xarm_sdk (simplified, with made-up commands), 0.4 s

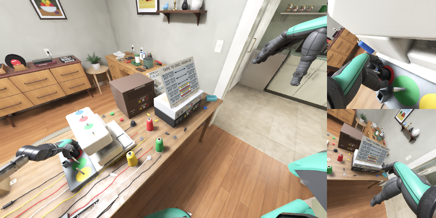R 314 -404 545, 14 -1 -99, 99 0 14, 96, tips 15 -12 123, 21 106 124, 4 106 125, -13 107 122, -28 104 102. L 537 379 53, -1 0 -100, -100 4 1, 42, tips 15 -17 125, 23 -74 125, 6 -75 125, -10 -41 58, -21 -40 53. Base. Head -15 38. Camera 104 -23 655, 73 -21 -65, -27 -96 1
right.set_servo_cartesian([313.5, -404.4, 545.3, 171.9, 0.3, 90.1])
right.set_gripper_position(850)
right.move_thumb(15.0, -12.0, 123.1)
right.move_index(21.1, 105.6, 124.2)
right.move_middle(4.0, 106.3, 125.3)
right.move_ring(-12.5, 106.7, 121.6)
right.move_little(-28.1, 104.4, 102.2)
left.set_servo_cartesian([536.8, 379.1, 53.5, 179.5, -0.1, -92.1])
left.set_gripper_position(372)
left.move_thumb(14.7, -17.4, 124.6)
left.move_index(23.5, -74.0, 124.9)
left.move_middle(6.0, -74.8, 125.2)
left.move_ring(-9.7, -40.6, 58.0)
left.move_little(-21.4, -39.7, 52.9)
base.move(0.0, 0.0, 0.0)
head.move(-15.5, 38.0)

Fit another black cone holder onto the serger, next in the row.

right.set_servo_cartesian([313.6, -404.3, 545.3, 171.9, 0.3, 90.1])
left.set_servo_cartesian([536.9, 379.1, 62.9, 179.5, -0.1, -92.1])
left.set_gripper_position(388)
left.move_thumb(14.8, -16.5, 124.6)
left.move_index(23.5, -75.7, 124.9)
left.move_middle(5.9, -75.4, 125.1)
left.move_ring(-9.8, -40.2, 62.6)
left.move_little(-20.8, -39.1, 57.5)
